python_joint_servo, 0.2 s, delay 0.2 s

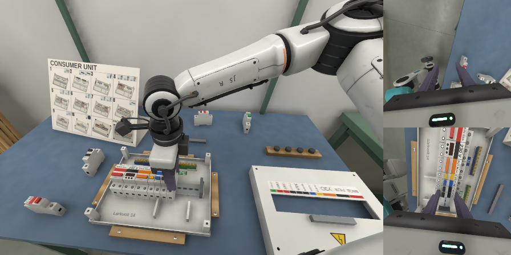R joints 110 20 -109 109 -75 73 16, 387 -46 76, 0 0 -100, 92 -39 0, 44. L joints 105 77 -87 119 102 -104 -48, 361 353 162, 0 0 -100, 100 -2 0, 55. Torso joints 346. Base. Camera 150 -25 473, 71 -23 -67, -30 -95 0
right.servo_j([1.925, 0.353, -1.911, 1.895, -1.312, 1.270, 0.276])
right.gripper.move(0.044)
left.servo_j([1.833, 1.341, -1.515, 2.072, 1.779, -1.814, -0.832])
left.gripper.move(0.055)
torso.move(0.346)
base.move(0.000, 0.000, 0.000)

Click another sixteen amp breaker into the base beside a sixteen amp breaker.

right.servo_j([1.922, 0.354, -1.911, 1.891, -1.313, 1.270, 0.272])
right.gripper.move(0.055)
left.servo_j([1.832, 1.341, -1.516, 2.072, 1.778, -1.812, -0.832])
